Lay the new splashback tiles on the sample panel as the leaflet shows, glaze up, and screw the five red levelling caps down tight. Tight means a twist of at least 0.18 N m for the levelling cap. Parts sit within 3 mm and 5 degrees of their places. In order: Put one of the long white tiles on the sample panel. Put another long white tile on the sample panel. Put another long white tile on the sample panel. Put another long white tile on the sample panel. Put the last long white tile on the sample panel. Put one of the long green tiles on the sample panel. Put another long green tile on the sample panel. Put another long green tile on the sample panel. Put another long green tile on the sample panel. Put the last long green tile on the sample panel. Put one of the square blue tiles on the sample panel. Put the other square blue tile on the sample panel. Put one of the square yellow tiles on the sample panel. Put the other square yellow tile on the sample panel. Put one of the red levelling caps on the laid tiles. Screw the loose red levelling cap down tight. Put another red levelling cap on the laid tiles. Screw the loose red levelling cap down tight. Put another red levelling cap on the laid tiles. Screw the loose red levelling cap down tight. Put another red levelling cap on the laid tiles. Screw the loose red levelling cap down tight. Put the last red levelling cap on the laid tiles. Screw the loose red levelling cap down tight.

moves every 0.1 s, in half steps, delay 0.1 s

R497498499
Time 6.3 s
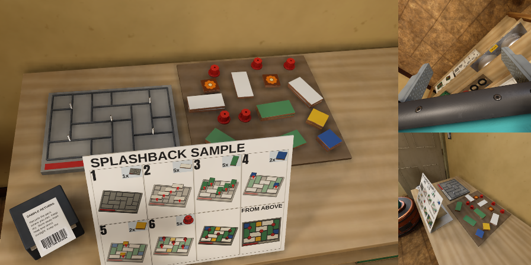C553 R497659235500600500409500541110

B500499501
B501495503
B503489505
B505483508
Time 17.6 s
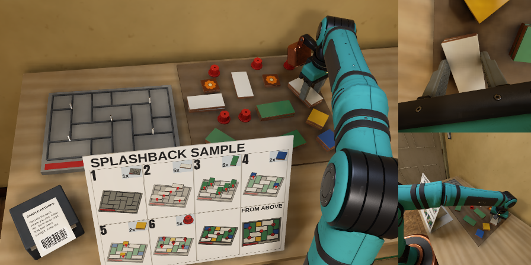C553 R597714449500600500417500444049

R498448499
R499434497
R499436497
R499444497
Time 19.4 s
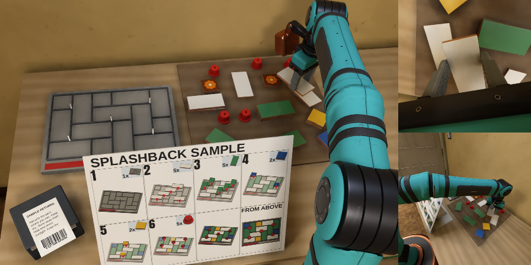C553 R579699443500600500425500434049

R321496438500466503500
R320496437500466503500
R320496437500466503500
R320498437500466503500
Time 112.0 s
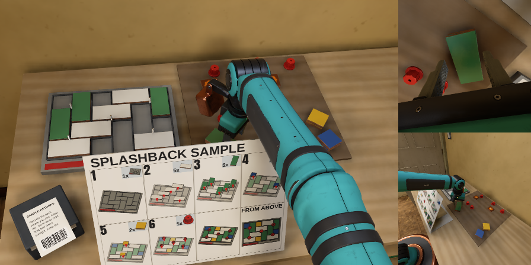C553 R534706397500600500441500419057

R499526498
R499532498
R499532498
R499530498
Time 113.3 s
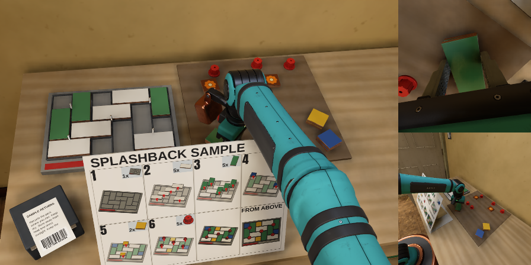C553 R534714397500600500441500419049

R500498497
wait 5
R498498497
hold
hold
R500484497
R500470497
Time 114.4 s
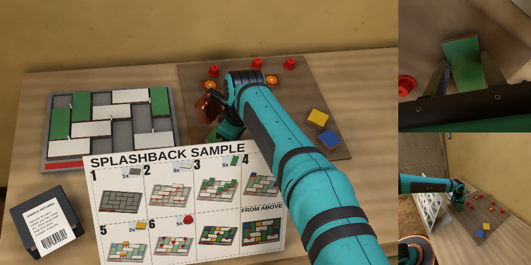C553 R534714397500600500441500419049

R502448499
R500436500
R500436500
R499446498
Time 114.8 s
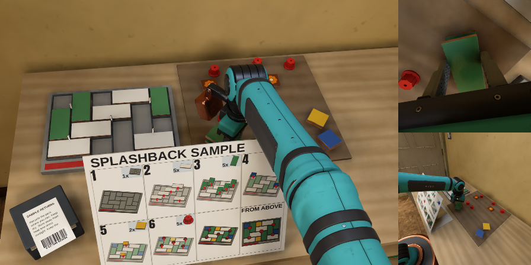C553 R534707397500600500441500419049

R500464497
R500478497
R500490497
hold
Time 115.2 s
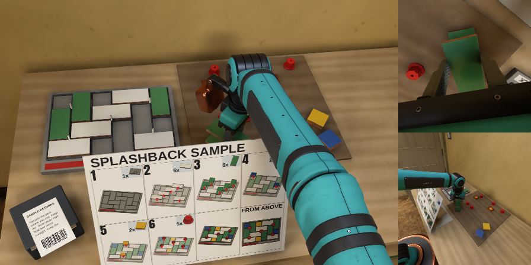C553 R534702397500600500441499419049

hold
R493492500500502500500
R482488503500506500500
R463484510500514500500
R439484518500524500500
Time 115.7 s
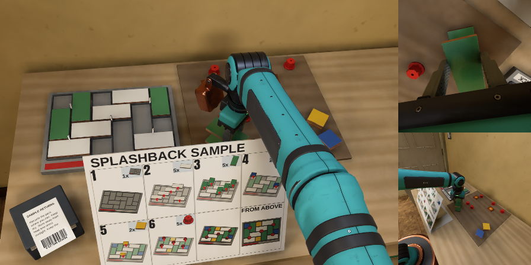C553 R532701398500600499440499420049

R409488527500534500500
R382492532498542501500
R361494540499550501500
R346496542497556503500
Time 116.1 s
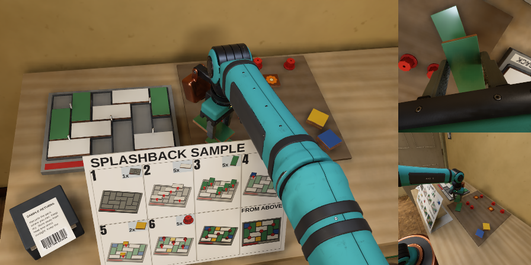C553 R519699402500600499427499432049

R339496546497558503500
R337498546498560503500
R340504544498558503500
R350510542499554502500
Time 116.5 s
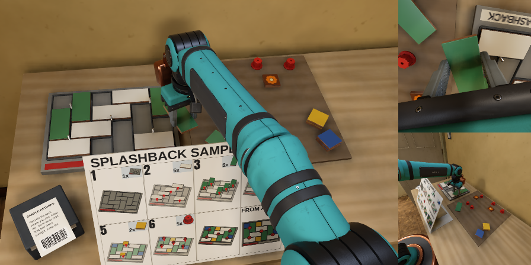C553 R494699409499600498409498458049

R373522533499546502500
R400530527499536502500
R435532518499524502500
R465528511500514502500
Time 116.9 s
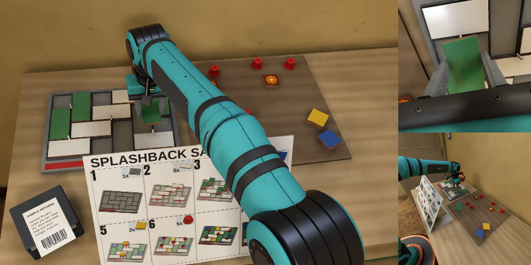C553 R475703415498600497402497481049

R485520503
hold
hold
hold
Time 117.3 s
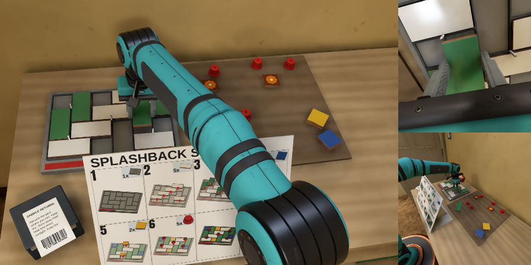C553 R472706415497600497401497485049

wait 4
R502496500
hold
hold
R502506498
R500516498
R501526496
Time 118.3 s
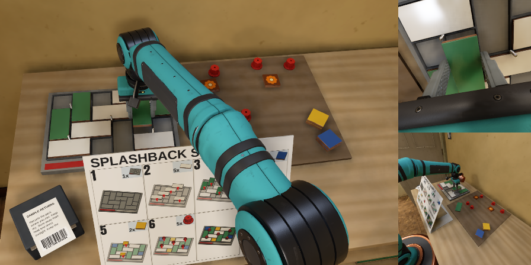C553 R472707416497600497401497485049

R501532496
R500528498502500500500
R500524498
R502514500
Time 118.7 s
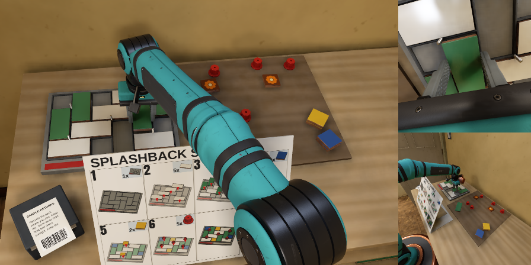C553 R472712415497600498401497485049

R504510501
R504506503503500496500
R502504500505500495500
hold
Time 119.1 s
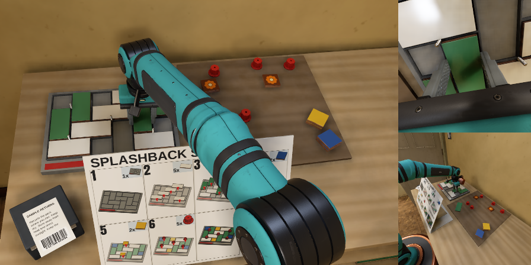C553 R472714416498600498401498485049

hold
hold
hold
R502498498500500500515
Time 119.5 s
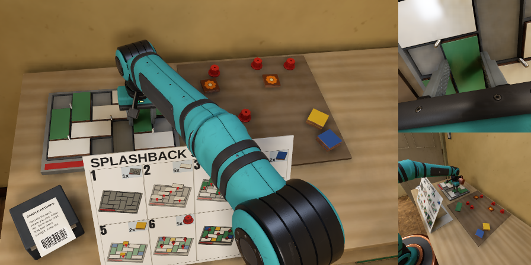C553 R472714416500600500401500485049

R502498498500500500508
hold
hold
R502496500
R502486500
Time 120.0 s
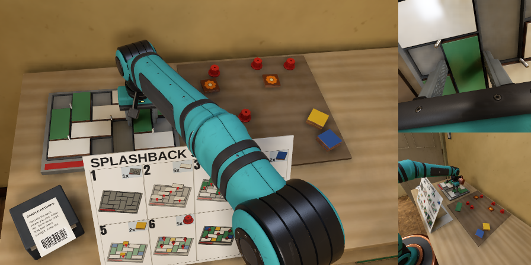C553 R472714416500600500401500485057

R502472498
R507448497
R519426493500494500500
R557420483500480500500
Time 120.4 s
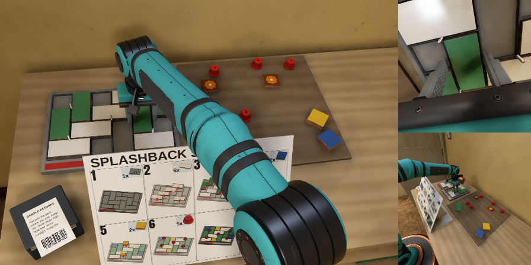C553 R472708416500600500401500484057

R602428468500464500500
R643450455500448500500
R666470449500440500500
R676486446500436500500
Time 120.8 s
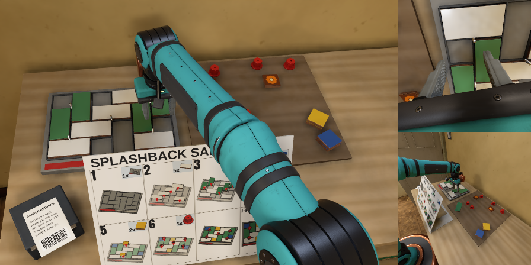C553 R490699410499600500407499462057

R680494446501434498500
R679502445501436498500
R671510447499438497500
R648522454498446499500
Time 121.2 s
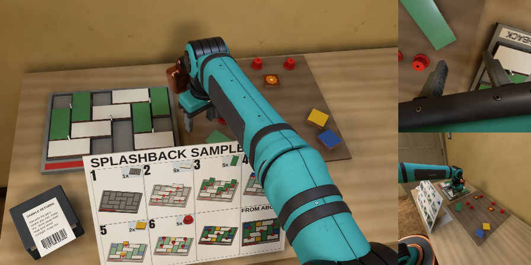C553 R517699402499600500426500433057

R620534462499456499500
R581538475499470499500
R547536484
R521524491
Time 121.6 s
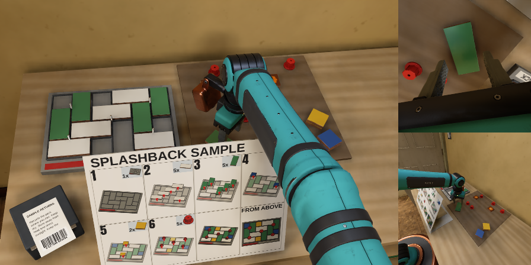C553 R533705398499600499440499420057

R509514496502498499500
R503504498
hold
hold
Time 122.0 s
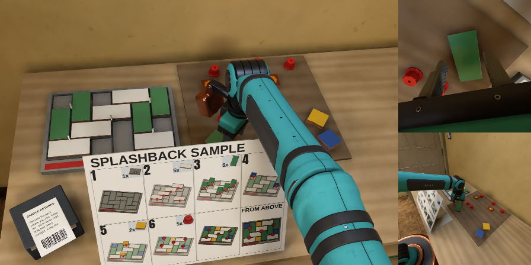C553 R534707397500600500441500419057

hold
hold
R499498498
R498498497
hold
R499498498
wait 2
R499508498500502500500
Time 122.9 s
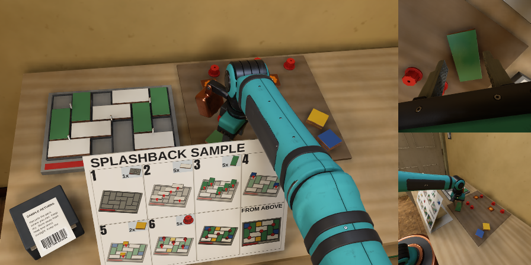C553 R534707397500600500441500419057

R499518498500504500500
R498532497500506500500
R499538498
R500540497
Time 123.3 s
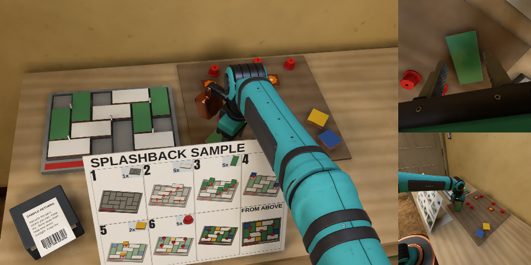C553 R533711397500600500439500421057

R500534497
R500524497
R500514497
R500508497
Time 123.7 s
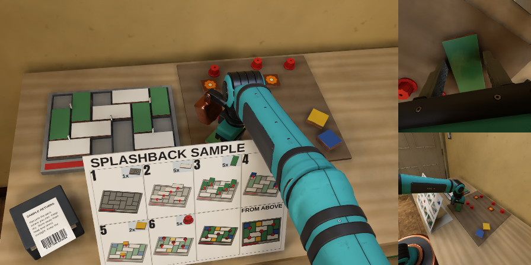C553 R533716397500600500439500421057

hold
hold
R500498500500500500483
hold
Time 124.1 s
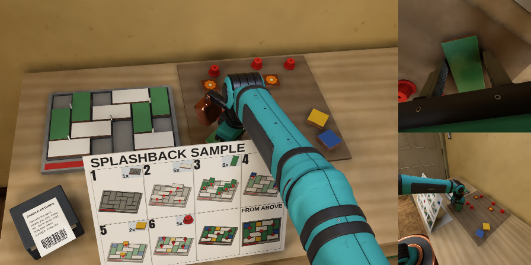C553 R534716397500600500439500421049

hold
hold
R500498497
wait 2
R500484497
R500468497
R499448498
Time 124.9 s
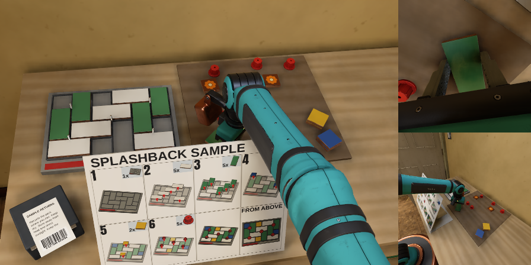C553 R534716397500600500439500421049

R499436498
R500436500
R500446500
R502464499
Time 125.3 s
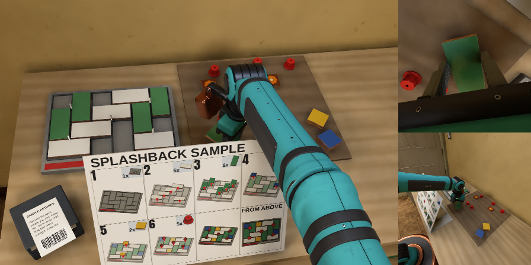C553 R533707397500600500439500421049

hold
R500490497
hold
hold
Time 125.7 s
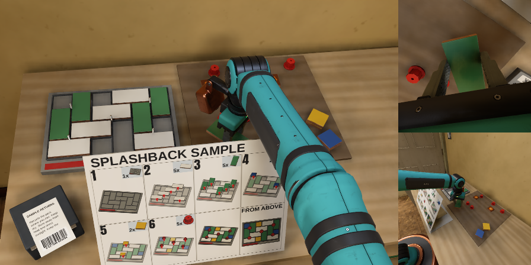C553 R534704397500600500439500421049

R493488498500502500500
R484480499500506500500
R457474500502512499500
R427472501502522499500
R389476503502532499500
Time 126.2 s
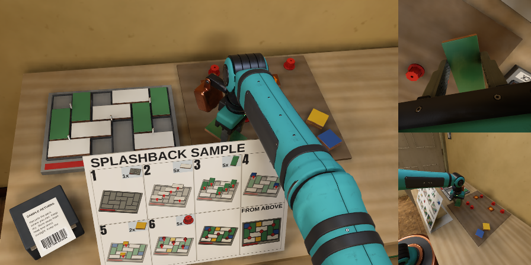C553 R530701397500600500436500423049

R358482504503542497500
R333490504503548497500
R320494504503552497500
R314496502503554497500
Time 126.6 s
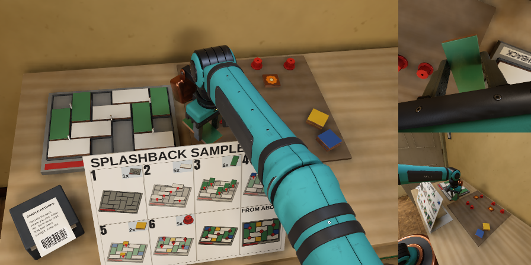C553 R509699399503600501421503439049

R311498503500554497500
R314502501499554497500
R323508504499552497500
R345518501501546498500
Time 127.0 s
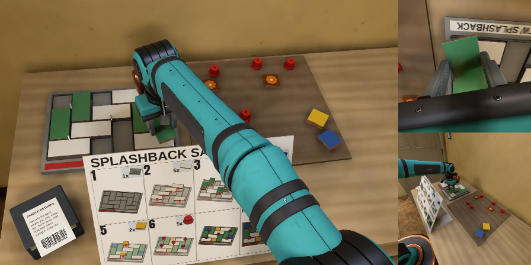C553 R480699399505600500407505464049

R375528501501538498500
R415532499
R451532499500514500500
R478522500
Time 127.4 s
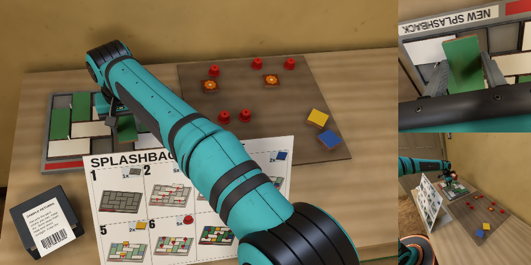C553 R461703400507600499402506483049

hold
hold
hold
hold
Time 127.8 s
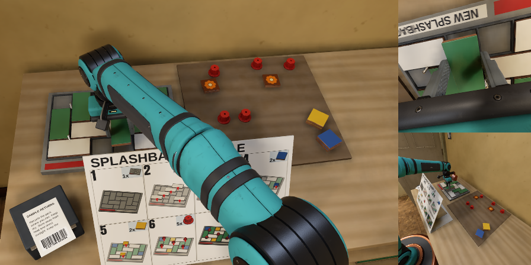C553 R459706400506600499401506484049

hold
hold
R504496499
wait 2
R504506499502502500500
R504518499
R504528499
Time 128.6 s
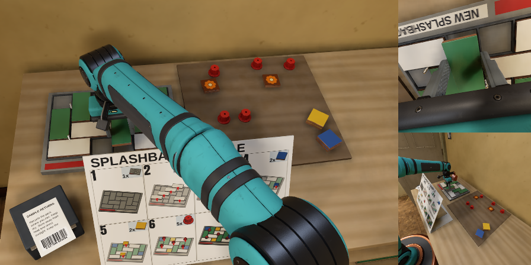C553 R460706400506600499401506485049

R504532499
R502528498500500500500
R502524498
R500514500
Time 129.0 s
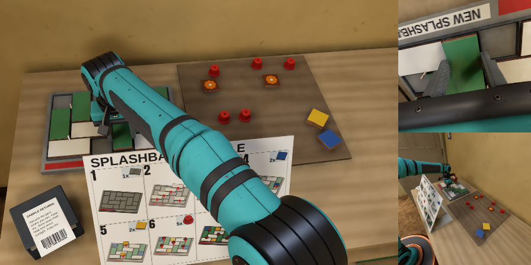C553 R460711400507600499401506485049

R500508502
R500502502502500500500
R500500500504500501500
hold
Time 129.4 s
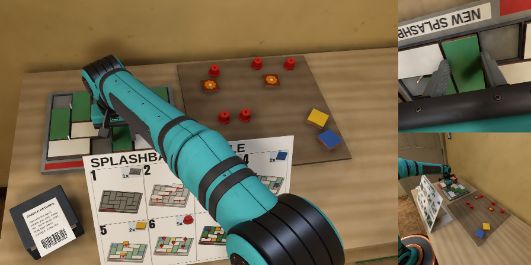C553 R460713400507600500401506485049

hold
hold
hold
R502498498500500500515
R502498498500500500508
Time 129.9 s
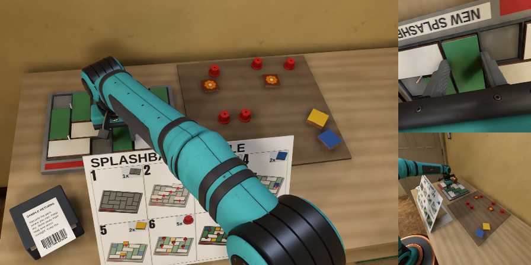C553 R460713400506600501401506485049

hold
hold
R502492500
R502482500
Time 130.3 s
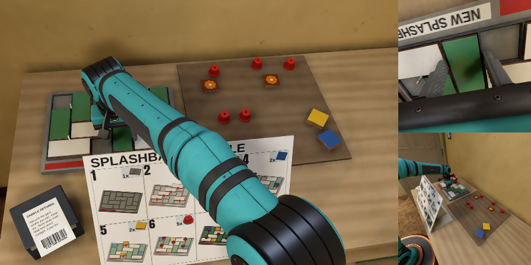C553 R460713400507600501401507485057

R504464499
R510440500
R536426499500496502500
R576424503500494502500
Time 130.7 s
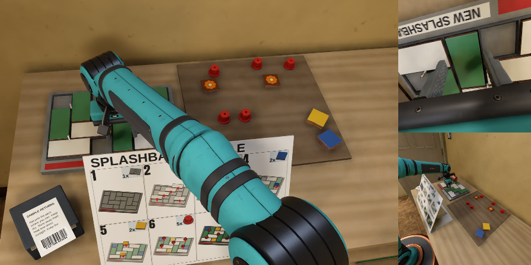C553 R461707400506600501401506485057

R621440504500490502500
R653460507500488502500
R671478508500486502500
R680488508500484502500
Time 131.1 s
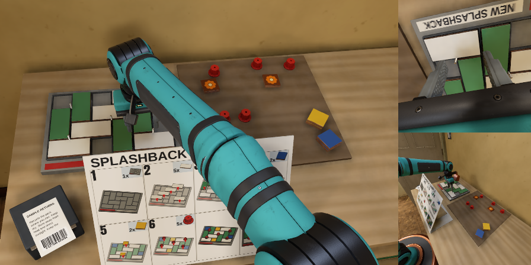C553 R481699401505600501402505479057

R682494508500484500500
R683496508500484500500
R682498508500484500500
R683498506500484500500
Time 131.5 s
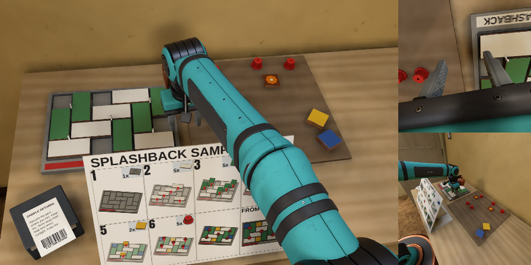C553 R509699403503600501404504471057

R684498508500484500500
R683498506500484500500
R682500507499484502500
R683500507499484502500
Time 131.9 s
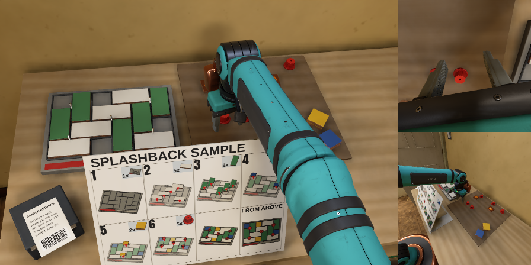C553 R537699404502600501407502463057

R682498508500484500500
R683498508500484500500
R683498508500484500500
R683498507500484500500
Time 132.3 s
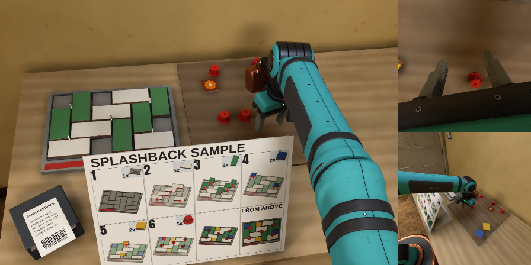C553 R564699406501600501411501455057

R681502506500486500500
R675506507498486499500
R659514506498486499500
R633524505498488499500
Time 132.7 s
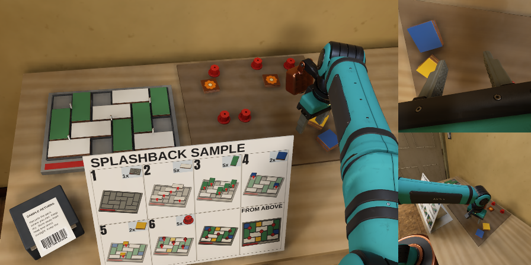C553 R591700407500600500414500448057

R598530503
R561532501
R532526502501498498500
R513514499501498498500
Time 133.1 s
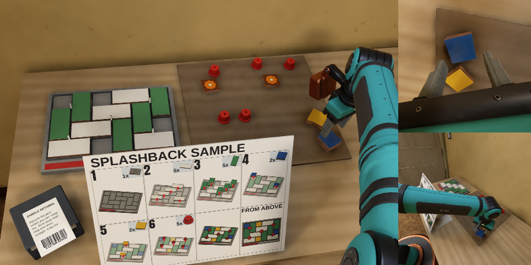C553 R604705407499600500416499446057

hold
R501500498
hold
hold
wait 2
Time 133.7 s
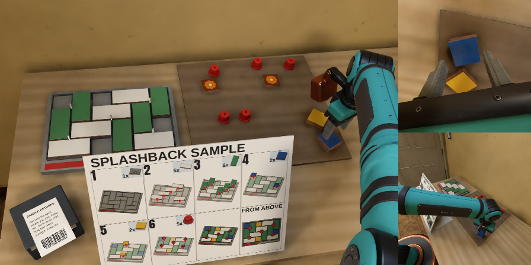C553 R605706408500600500417500445057

R495498497
hold
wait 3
R499506497
R499514497
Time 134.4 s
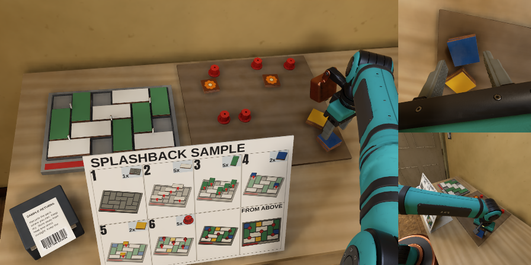C553 R604706407500600500417500445057

R499526497
R499532497500502500500
R499532497
R499528497
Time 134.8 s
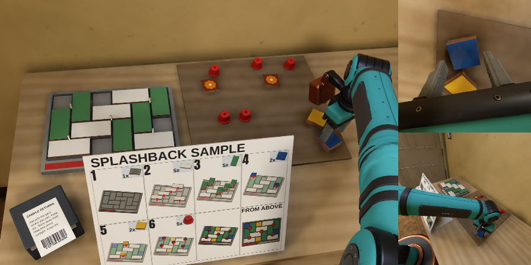C553 R604710407500600500416500445057

R499520497
R499512497
hold
hold
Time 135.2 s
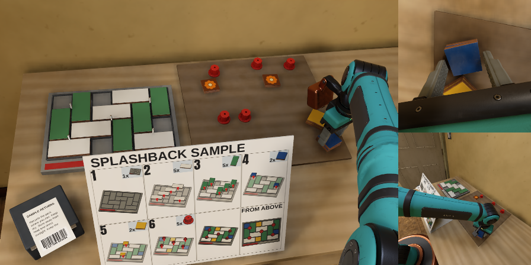C553 R604714407500600500416500446057

R499498497500500500483
hold
hold
hold
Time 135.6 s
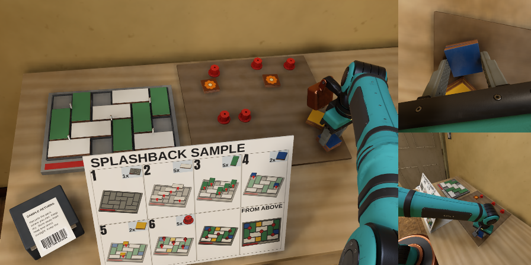C553 R605714407500600500416500446049

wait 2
R498484499
R498468499
R498448499
R499436497
R499436497
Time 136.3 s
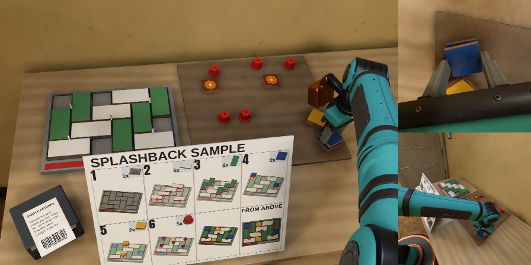C553 R604709407500600500416500446049

R499446497
R498464499
hold
hold
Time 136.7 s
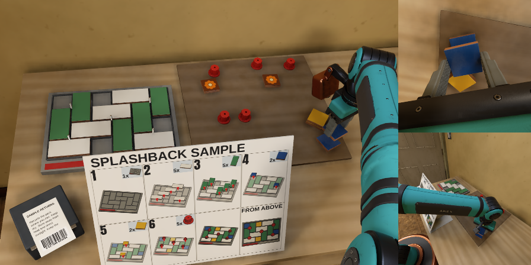C553 R604702407500600500416500446049

hold
R499496497
hold
R498496496
R489492498
R477488499500502500500
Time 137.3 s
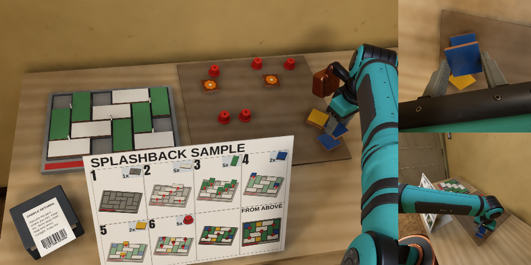C553 R604701407500600500416500446049

R451486502500504500500
R422486502501508503500
R385488505501512503500
R355490506501514503500
